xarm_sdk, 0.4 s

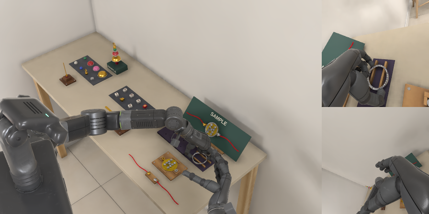R 467 -50 346, -28 94 17, 96 29 -5, 96, tips 15 -12 123, 21 106 124, 4 106 125, -13 107 122, -28 104 102. L 607 212 16, 0 -1 -100, -84 55 0, 39, tips 15 -9 115, 15 -84 116, 6 -44 74, -10 -40 66, -22 -39 59. Camera 115 -667 1228, 26 69 -68, 92 -39 -4
right.set_servo_cartesian([466.9, -50.0, 346.2, -16.5, -79.7, -56.8])
right.set_gripper_position(850)
right.move_thumb(14.9, -12.0, 123.1)
right.move_index(21.1, 105.6, 124.2)
right.move_middle(3.9, 106.3, 125.3)
right.move_ring(-12.5, 106.7, 121.6)
right.move_little(-28.1, 104.4, 102.2)
left.set_servo_cartesian([607.2, 211.6, 15.7, -179.8, -0.4, -123.1])
left.set_gripper_position(349)
left.move_thumb(15.2, -9.3, 115.5)
left.move_index(15.3, -83.7, 116.2)
left.move_middle(5.7, -43.7, 74.4)
left.move_ring(-9.7, -39.9, 65.7)
left.move_little(-21.7, -39.5, 59.0)

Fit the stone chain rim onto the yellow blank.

right.set_servo_cartesian([467.1, -49.8, 346.1, -16.2, -79.8, -57.0])
left.set_servo_cartesian([606.7, 211.6, 14.3, -180.1, -0.4, -123.1])
left.set_gripper_position(162)
left.move_thumb(15.2, -18.7, 110.9)
left.move_index(15.3, -74.7, 111.6)
left.move_middle(6.7, -43.7, 71.4)
left.move_ring(-9.7, -39.9, 62.7)
left.move_little(-20.7, -39.5, 57.0)
